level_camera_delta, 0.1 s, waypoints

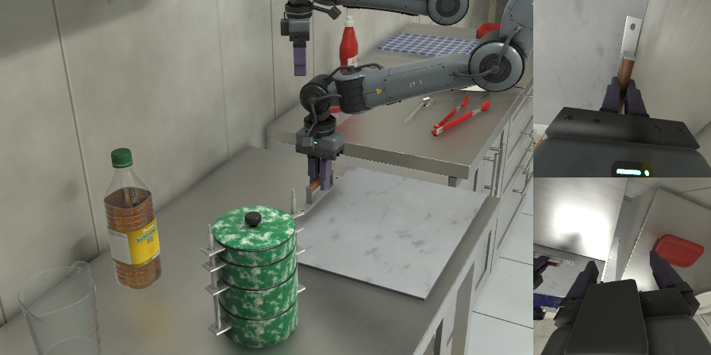R 62 551 1682, 0 100 0, 5 0 100, 94. L 89 723 1368, -1 100 0, -85 -1 52, 15. Base. Camera 797, -2 46 89, 100 4 0

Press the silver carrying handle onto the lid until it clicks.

R500500499 L480424445499509499485 B500500500
